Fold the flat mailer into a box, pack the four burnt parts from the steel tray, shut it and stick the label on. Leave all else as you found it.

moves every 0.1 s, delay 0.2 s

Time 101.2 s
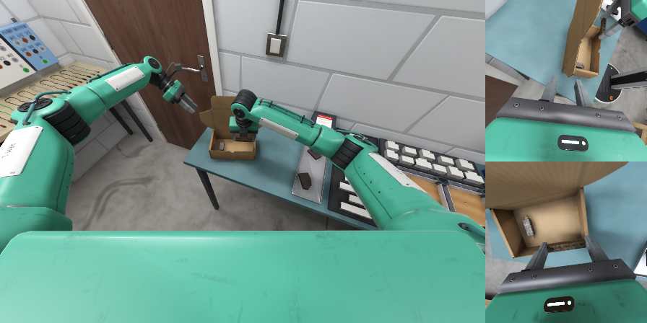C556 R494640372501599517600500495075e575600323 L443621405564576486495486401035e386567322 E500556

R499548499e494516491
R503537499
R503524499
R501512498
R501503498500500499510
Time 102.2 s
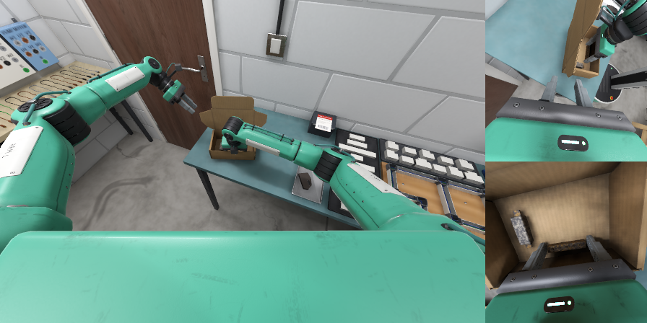C556 R489665372501599517600500495082e571609318 L443621405564576486495485401035e386567322 E500556

hold
hold
R503498499
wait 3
R500482499
R501462499
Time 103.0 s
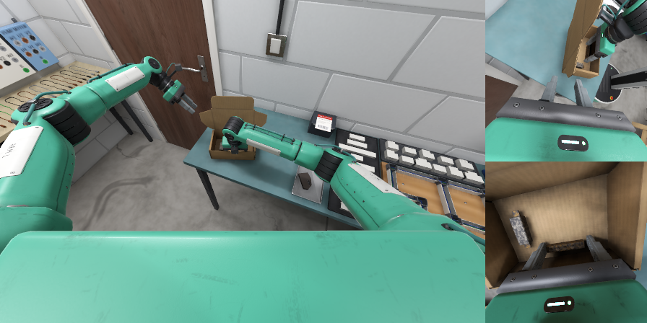C556 R489665372501599517600500495082e571609318 L443621405564576486495485401035e386567322 E500556

R505447499
R513444499e512477512
R533458500e528481505
R553477500500500500496e544490495
R565490500500499500500e552496487
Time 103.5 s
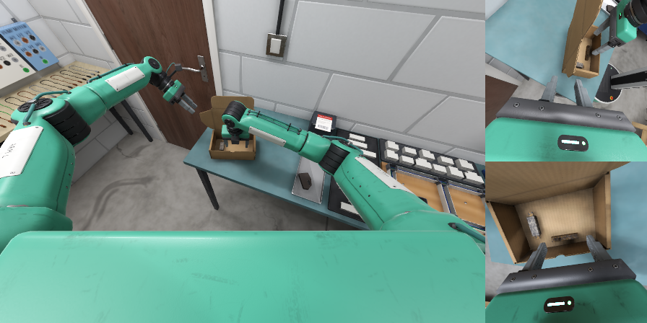C556 R496641372501598517600500495082e579600322 L443622405564576486495486401035e386567322 E500556

R567495499500499500496e553495483
R566496496500498500500
R564496492500497500496
R561497482500497499500
R557498471500497499496
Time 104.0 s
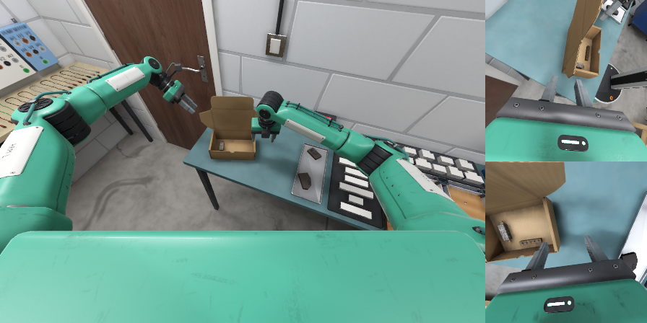C556 R527638371500598518600501498069e609597311 L443622405564576486495485401035e385567322 E500556

R551499461499497500500
R546499454499497500496e547488459
R543502451500497500500e545485455
R541507452500497500500e541484452
R534519459499497500500
